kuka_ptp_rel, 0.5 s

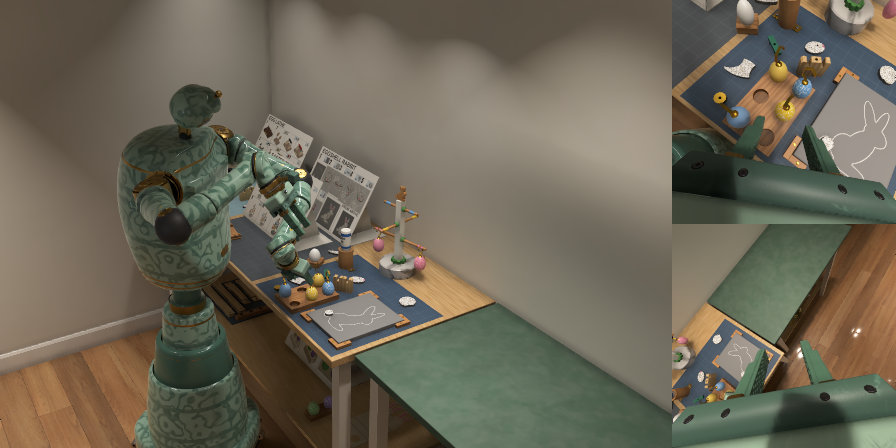R joints 108 59 -80 123 109 -107 98, 486 -254 468, 61 -1 -80, -2 -100 -1, 46. L joints 77 -1 -111 86 113 -131 31, 390 62 120, 17 57 -81, 94 -33 -4, 53. Torso joints 403. Base. Camera 1007 -2051 1368, -21 88 -43, 97 23 0

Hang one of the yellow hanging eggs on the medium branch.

L: PTP_REL {A1 -6.36, A2 3.63, A3 1.66, A4 -3.30, A5 -10.34, A6 2.62, A7 -6.59}
